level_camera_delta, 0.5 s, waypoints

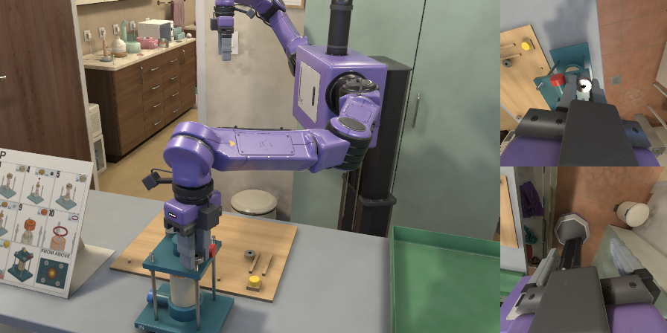R -79 277 1537, 0 100 0, -18 0 98, 94. L -88 485 678, 0 100 0, -61 0 -79, 26. Base. Camera 676, 1 41 91, 100 -3 0

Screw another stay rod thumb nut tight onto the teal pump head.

R500500500 L501510501500536500490 B500500499
